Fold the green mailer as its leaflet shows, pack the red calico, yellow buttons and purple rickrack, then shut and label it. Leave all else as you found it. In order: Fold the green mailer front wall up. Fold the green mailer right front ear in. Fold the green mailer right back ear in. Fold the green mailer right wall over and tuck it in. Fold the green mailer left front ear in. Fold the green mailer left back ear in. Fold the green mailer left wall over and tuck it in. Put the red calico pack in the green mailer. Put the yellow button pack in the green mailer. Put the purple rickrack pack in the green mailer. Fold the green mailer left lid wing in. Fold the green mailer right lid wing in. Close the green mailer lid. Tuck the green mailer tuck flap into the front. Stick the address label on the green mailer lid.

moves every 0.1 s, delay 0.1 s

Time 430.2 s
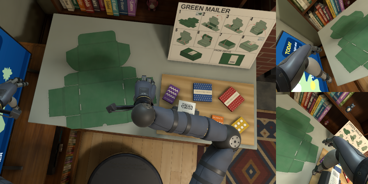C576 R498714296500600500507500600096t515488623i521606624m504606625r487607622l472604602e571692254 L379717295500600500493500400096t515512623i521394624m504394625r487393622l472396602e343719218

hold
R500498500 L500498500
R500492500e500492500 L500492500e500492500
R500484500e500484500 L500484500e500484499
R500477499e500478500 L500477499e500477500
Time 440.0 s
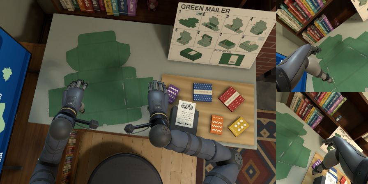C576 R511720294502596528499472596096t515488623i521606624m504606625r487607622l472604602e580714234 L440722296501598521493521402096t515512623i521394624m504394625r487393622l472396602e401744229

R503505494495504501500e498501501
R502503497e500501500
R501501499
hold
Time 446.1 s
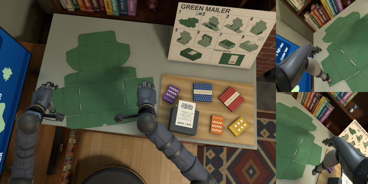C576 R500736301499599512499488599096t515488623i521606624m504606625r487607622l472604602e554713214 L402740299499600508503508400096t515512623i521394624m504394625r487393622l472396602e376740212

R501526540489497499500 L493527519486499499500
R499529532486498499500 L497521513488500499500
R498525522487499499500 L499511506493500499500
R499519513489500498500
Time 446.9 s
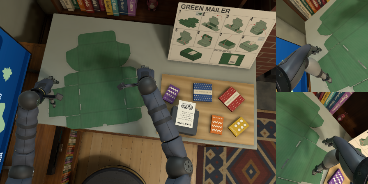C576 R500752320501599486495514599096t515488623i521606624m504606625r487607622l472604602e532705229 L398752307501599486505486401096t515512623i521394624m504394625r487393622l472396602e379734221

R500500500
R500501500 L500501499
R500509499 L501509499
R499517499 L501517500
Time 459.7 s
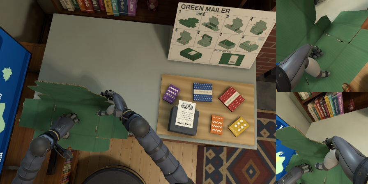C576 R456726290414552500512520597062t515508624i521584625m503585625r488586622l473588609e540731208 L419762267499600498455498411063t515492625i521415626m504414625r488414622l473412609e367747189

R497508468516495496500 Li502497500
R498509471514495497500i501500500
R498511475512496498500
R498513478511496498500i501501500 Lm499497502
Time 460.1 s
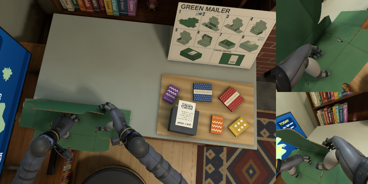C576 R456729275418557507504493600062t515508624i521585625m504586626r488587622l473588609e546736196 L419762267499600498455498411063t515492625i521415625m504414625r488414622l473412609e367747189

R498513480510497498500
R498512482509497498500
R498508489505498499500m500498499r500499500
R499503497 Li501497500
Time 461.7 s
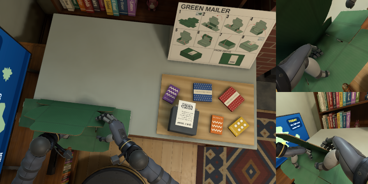C576 R455734266419558512499478598062t515508624i521585625m503585626r488586622l473588609e549741185 L419762267498600498454498411063t515492625i521414625m504414625r488414622l473412609e367747189

hold
Rm501500499
Li499498500
hold
hold
hold
hold
Lm501498502
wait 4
R499502503 Lm501498502
R499503503
hold
Lm502498502
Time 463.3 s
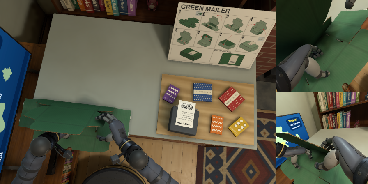C576 R455734266419558512499478598062t515508624i521585625m504585625r488586622l473588609e549741185 L419762267498600498454498411063t515492625i521414625m504414625r488414622l473412609e367747189

hold
R500500503
R501496512495502501500e499495512
R501491523490503502500
R502487532485504503500r499499499
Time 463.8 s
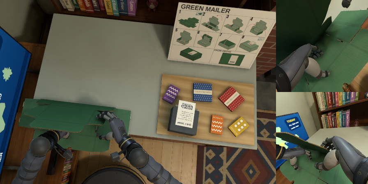C576 R455733269419558511501483599062t515508624i521585625m504585625r488586622l473588609e549740187 L419762268498600498455498411063t515492625i521414625m504414625r488414622l473412609e367747189

R502485537482504504500
R502488539481505504500
R503492540482506505500 Lm501498502
R503497537482507506500r501500501 Li499499500
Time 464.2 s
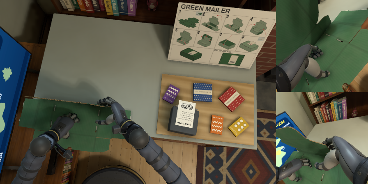C576 R456728284416554502508509599062t515508624i521585625m504585625r487585621l473588609e544734201 L419762268498600498455498411063t515492625i521414625m504414625r488414622l473412609e367747189

R502500534483507506500
R502503532483508506500
R502505531484509507500
R504507528485509508500
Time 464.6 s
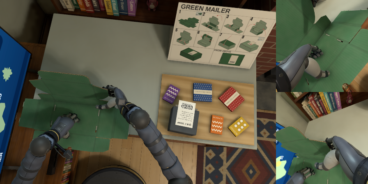C576 R457727297411546498516535592062t515508624i521585625m504585625r488586622l473588609e537729211 L419762268498600498455498411063t515492625i521414625m504414625r488414622l473412609e367747189

R506509525486509507500
R512509520488508506500 Lm500498502
R518508516491507505500
R527505507
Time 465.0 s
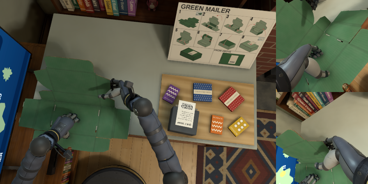C576 R460730307407536501522553582062t515508624i521585625m504585625r488586622l473588609e532726216 L419762268498600498454498411063t515492625i521414625m504414625r488414622l473412609e367747189

R533501499500501500500
R524500496501499499500 Li500499500
Li501500500
Li501500500
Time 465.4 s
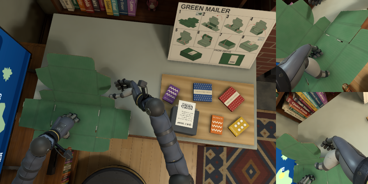C576 R471730306406535502523555581062t515508624i521585625m504585625r488586622l473588609e537726213 L419762268498600498454498411063t515492625i520414625m504414625r488414622l473412609e367747189

hold
R500502500 L499511497t500504500i500496501m501494502r500496500l500499500
R501505489503498498500e510505490 L499500497t500512500i500486500m501483501r500488500l500492498
R501510474507496496500 L498487497t500519499i500480499m501476500r500482500l500486495
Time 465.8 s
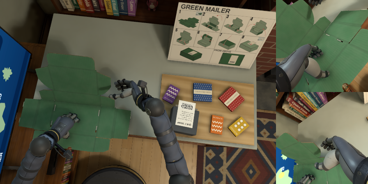C576 R471730306407536502522554581062t515508624i521585625m504585625r488586622l473588609e537726213 L419761267498600498455497411066t515494625i521413626m504413626r488412622l472411609e367747189

R501514461509494495500 L496481500495502503500t500516498m501472497r500486500l500488495
R502514452511493494500 L495482501493505505500m499490498r500492500l500491495
R501515448512492493500 L494488501492508506500t500503499m499501500r500496500
R499516448512492492500 L494492502492508506500m499506501
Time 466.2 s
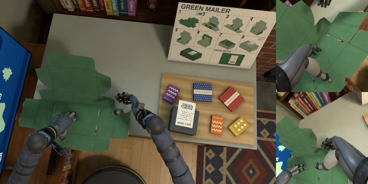C576 R472736288410544500519540590062t515508624i521585625m504585625r488586622l473588609e546733201 L417755267492599490451488414096t515511623i521394624m505388624r488395622l473398604e366745196

R495515452513494490500 L494494503493508506500m500504501
R491513458513496489500 L495495503493508506500m500502500
R486509467513499488500 L495495503493507506500e495486519
R483506475512502487500 L495495503493507505500e489482520
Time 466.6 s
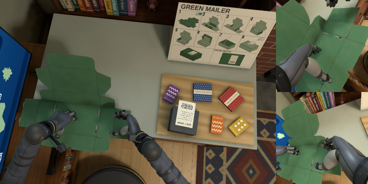C576 R469742269418557503517519597062t515508624i521585625m504585625r488586622l473588609e552738185 L414752268482596481443474422096t515512623i521394624m504393625r488393622l473399604e366740205

R481503482512503486500r500501500 L494495503493508505500e487480520
R480502486511504486500 L494495503493508506500e488480519
R480502487511505486500 L495494503494508506500e490479519
R479502487511505486500 L495495502494507505500e491479517
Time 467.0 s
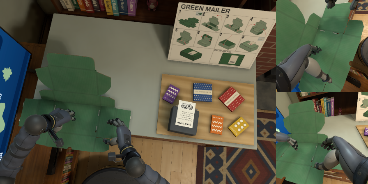C576 R462744262432571518524498597062t515508624i521585625m504585625r488586622l473588609e546744180 L411750269471592474437461433096t515512623i521394624m504394625r488393622l473399604e361732214

R479502487512505486500 L495495502493507505500e493479517
R479503487512506486500 L495495502493507505500e495479517
R480503487512506486500 L495497503493507506500e495480515
R480502487511505486500 L495499502494507505500e496482513
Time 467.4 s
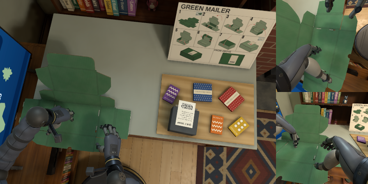C576 R454746257449578536529476593062t515508624i521585625m504585625r488586622l473588609e534749178 L409747269461586469434450444096t515512623i521394624m504394625r488393622l473399604e358723221

R480502488511505485500 L496505501496505503500e494486507
R479503487512505485500 L498512501498502502500e493491502
R479503487512505486500 L499514500e496496500
R479504487512505486500 L500514500
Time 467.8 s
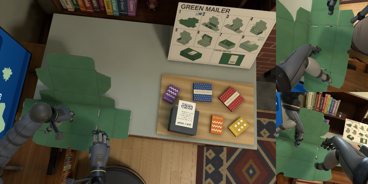C576 R446747252470579553528455585062t515508624i521585625m504585625r488586622l473588609e523753176 L407750270454583467434444451096t515512623i521394624m504394625r488393622l473399604e356717225

R480504488511505486500 L501512500
R480504487511505486500e477501501 L501510500
R479504487512505486500 L500509500
R479504488512505486500 L499511499
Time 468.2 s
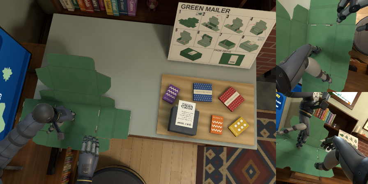C576 R438748247491573567523436573062t515508624i521585625m504585625r488586622l473588609e512754175 L408754270455583467433444450096t515512623i521394624m504396625r488393622l473399604e356717224

R479504488511505486500e478496511 Lm499496500
R479507489510505486500e480494516 Lm499494500
R484521495508504489500e484497508 L498510499
R490536500506502493500e489500498 Li501497499m500492499
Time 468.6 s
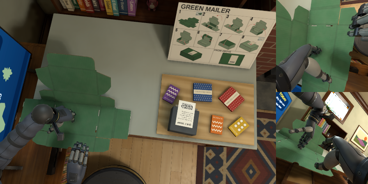C576 R430750242510561579513421560062t515508624i521585625m504585625r488586622l473588609e503752179 L408755270457584469432447450096t515512623i521397625m504398626r488393622l473399604e355718223

R496533511503501496500e495499501 Li500496498m499491499
R500519521e498497508 Li501495498m499490499
R502508519 Lm499489499
Lm499488498
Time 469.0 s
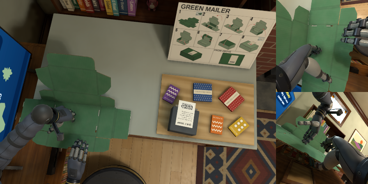C576 R429760246514557581510418556062t515508624i521585625m504585625r488586622l473588609e499751180 L408755270457585469432447449096t515512623i521396624m504398626r488393622l473399604e355718223

Lm499487498
Li500495498m499486498
Lm499486498
Li500496499m499485498
Li500498499m499484497l499497498
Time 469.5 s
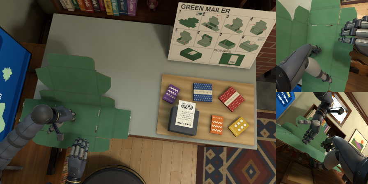C576 R429761248514557581510418556062t515508624i521585625m504585625r488586622l473588609e500751181 L408755270457585469432447449096t515512623i521396624m504398626r488393622l473399604e355718223

Li500499500m499483497
Li500500499
Li500502501m498482497
Li500503501m498481496
Li500504501m498480496
Li500505501
Li500506501m498479495
Li500498500m498478495
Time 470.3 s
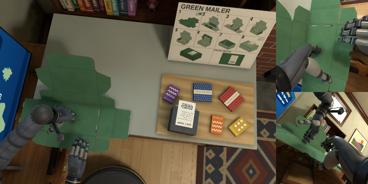C576 R429761248514557581510418556062t515508624i521585625m504585625r488586622l473588609e500751181 L408755270457585469432447449096t515512623i521399625m504398626r488393622l473399604e355718223

Li500496500m498477495
Li500495499m498476495
Li500496499
Li500496499m498475494
Lt500501500
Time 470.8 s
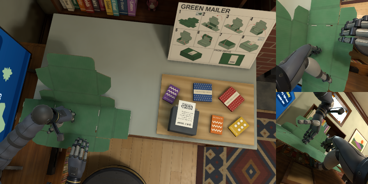C576 R429761248514557581510418556062t515508624i521585625m504585625r488586622l473588609e500751181 L408755270456585469432447449096t515512623i521396625m504397625r488393622l473399604e355718223

Lt499510496i500498499
Lt498517492
Lt498516492
hold
hold
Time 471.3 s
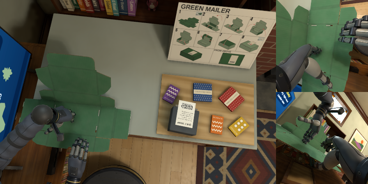C576 R429761248514557581510418556062t515508624i521585625m504585625r488586622l473588609e500751181 L408755270456584469432447449096t513527617i521397625m504397625r488393622l473399604e355718223

hold
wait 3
R501493506498500500500
R502485510495499501500
R502481512493499502500e504496513
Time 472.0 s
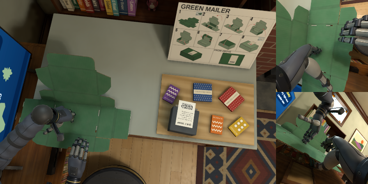C576 R429760248514558580510418557062t515508624i521585625m504585625r488586622l473588609e500751181 L408755270456584469432447449096t513530615i521397625m504397625r488393622l473398604e355718223

R501481511492499502500e503493519
R501482511492500501500t500505500e501493519
R501485511492500501500t500507500e499493516
R500487512492500501500t500508500e499493515
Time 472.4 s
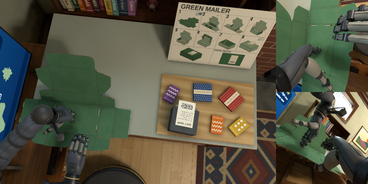C576 R430753251512566575511424565068t515503624i521585625m504585625r488586622l473588609e501749187 L408755270456585469432447449096t513530615i521397625m504396625r488393622l473398604e355718223

R500488512493499501500t500509500e500493515
R501488514494499501500t500510500e502491519
R502489517494499501500t500511500e504488524
R502490519494498501500t501512500e504486526
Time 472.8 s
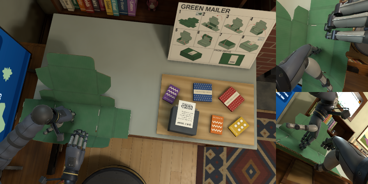C576 R430748255510573567511432572067t515503624i521585625m504585625r488586622l473588609e501746194 L408755270456585469432447449096t513530615i521397625m504396625r488393622l473398604e355718223

R502492520494498501500t501512501e505485524
R502495519494499501500t501512501e504486520
R501498517495499501500e503489515
R501500511t502510500
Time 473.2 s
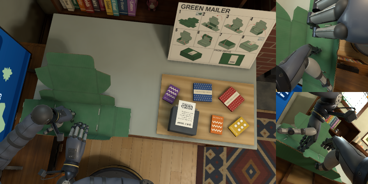C576 R431744262508579561510439579063t514507624i521585625m504585625r488586622l473588609e503740204 L408754270456585469432447449096t513530615i521397625m504395625r488393622l473398603e355718223

Rt502509500
hold
hold
L497512498498501500500
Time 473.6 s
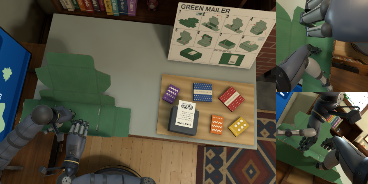C576 R431744264507581559510441580061t515509625i521585625m504585625r488586622l473588609e504739206 L408754270457585469432447449096t513530615i521397625m503395625r488393622l473398603e355718223

L497514498500501497500
R500501503t502507499 L496515498501501495500
Rt502506499 L496515498502500495500
L497516498502500495500
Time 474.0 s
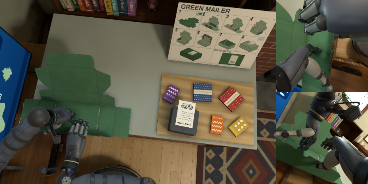C576 R431744264507581559510441580060t515510625i521585625m504585625r488586622l473588609e504739206 L407755270462589474429454447096t513530615i521397625m503395625r488393622l473398603e352718219

L498516498502501495500
Rt501503500 L497516497501501496500
L498516498500500497500t500502499
R500503503t501502500 L499515499498500499500
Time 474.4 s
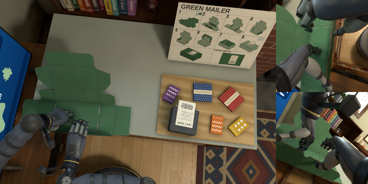C576 R431743264507580559510441580059t515511624i521585625m504585625r488586622l473588609e504739206 L406757270472594482424466444096t514530614i521397625m503394625r488393622l473397603e346719213

Lt499502498
Rt501502500
Rt501501500 Lt498503498
R500502503 Lt503502499
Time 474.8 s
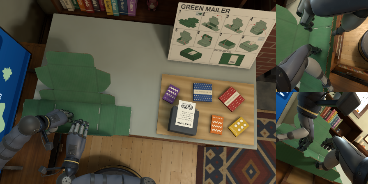C576 R431744264507580559510441580060t515511624i521585625m504585625r488586622l473588609e504739206 L406757269474595483424469443096t515531614i521397625m503394625r488393622l472397603e345719211

R502500501501499500500t501500500e506498504 L500513500496501502500
R506497498502497500500e513496507
R517492490500497502500t501500500e522500502
R527489482498498505500t500500501e528505494 Lt500497503i500499500
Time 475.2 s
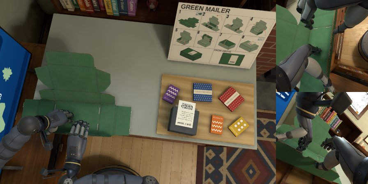C576 R433742263505579561508439579060t516510624i521585625m504585625r488586622l473588609e506738207 L406757269474595484423470444096t519534612i521397625m503393625r488393622l472397603e345719211

R535491480495499508500t499498500e535507489 Lt499494504
R541494484494499509500e541506486 Lt499494504
R543496486493499510500e545504484
R542496486493499510500e544502482 Lt496501499
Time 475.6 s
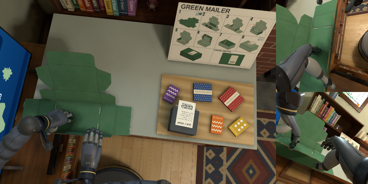C576 R448738254494583556513445583062t515508624i521585625m504585625r488586622l473588609e521740203 L406757269475595484423470444096t522528616i521396625m503391624r488393622l472397603e344719211

R537496488494499508500e539500482 Lt494503498
R529498492495499506500e531498485
R516500497497500504500
R505501501
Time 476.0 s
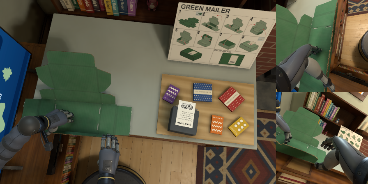C576 R461736247483586549517454587062t515508624i521585625m504585625r488586622l473588609e538740196 L406757269475595484423470443096t520531614i521396625m502391624r488393622l472397603e344719211

hold
R500502503499500499500
hold
hold
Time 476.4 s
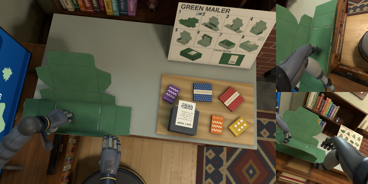C576 R462736247483586549518454587062t515508624i521585625m504585625r488586622l473588609e539740195 L406757269475595484423470443096t519531614i521396625m502391624r488393622l472397603e344719211

hold
hold
R500501504
R500501505
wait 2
R500502503
